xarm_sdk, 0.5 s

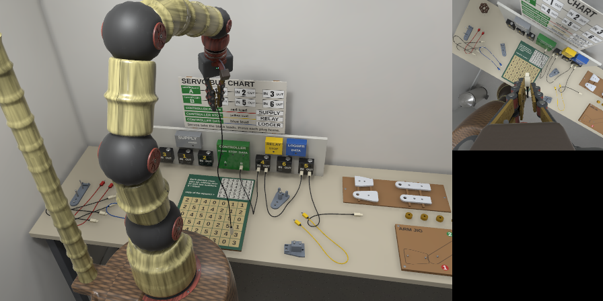R 531 2 538, 13 11 -99, 61 -79 -1, 12. Base. Camera -543 -373 1264, 74 24 -63, 27 -96 -5
arm.set_servo_cartesian([531.1, 1.7, 537.8, -179.6, -9.6, 37.4])
arm.set_gripper_position(76)
base.move(0.0, 0.0, 0.0)

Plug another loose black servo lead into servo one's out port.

arm.set_servo_cartesian([537.2, 9.8, 484.6, -179.7, -9.6, 37.4])
arm.set_gripper_position(0)
